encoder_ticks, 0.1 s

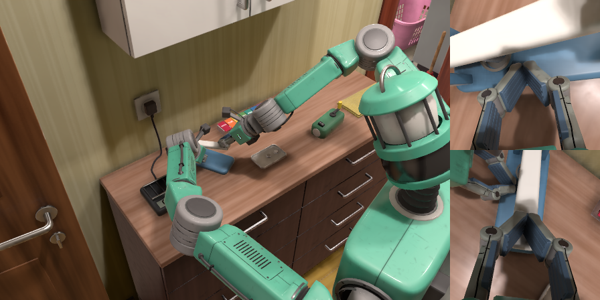R joints 119 23 54 103 63 47 -96, 632 -111 109, 67 15 -73, 21 -98 0, 0. L joints 94 2 70 50 -57 -42 -38, 697 -66 37, 26 -55 -79, -95 -29 -11, 0. Torso joints 230. Base. Camera -24 661 1023, 47 -56 -68, -78 -63 -2
3396,2312,2666,3221,2761,2577,959,0,3120,2068,2840,2620,1403,1565,1614,0,230,0,0,2048

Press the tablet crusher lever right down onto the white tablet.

3390,2310,2662,3220,2765,2575,958,0,3141,2097,2834,2662,1404,1568,1626,0,230,0,0,2048
